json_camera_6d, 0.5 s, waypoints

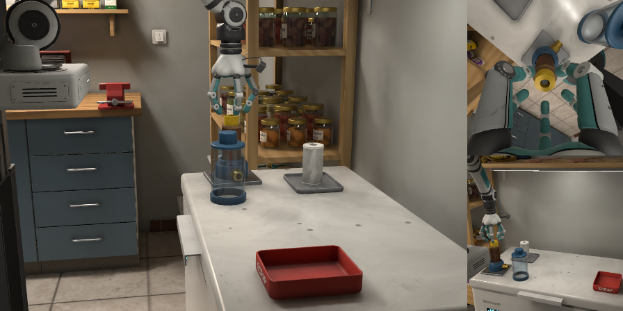R -6 -131 1559, 1 97 23, -100 1 -1, 64, tips 0 -40 146, 38 -12 146, 23 32 146, -24 33 146, -38 -13 146. Base. Camera 445, 0 -97 -23
{"arm": {"position": [-0.006, -0.131, 1.559], "rotation": [0.009, 0.234, -0.972, -1.000, 0.009, -0.007], "gripper": 0.064, "thumb": [0.000, -0.040, 0.146], "index": [0.038, -0.012, 0.146], "middle": [0.023, 0.032, 0.146], "ring": [-0.024, 0.033, 0.146], "little": [-0.038, -0.013, 0.146]}, "base": [0.000, 0.000, 0.000]}

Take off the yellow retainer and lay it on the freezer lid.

{"arm": {"position": [-0.007, -0.109, 1.565], "rotation": [0.009, 0.234, -0.972, -1.000, 0.009, -0.007], "gripper": 0.050, "thumb": [0.000, -0.032, 0.146], "index": [0.031, -0.011, 0.146], "middle": [0.018, 0.025, 0.146], "ring": [-0.020, 0.027, 0.146], "little": [-0.030, -0.010, 0.146]}, "base": [0.000, 0.000, 0.000]}
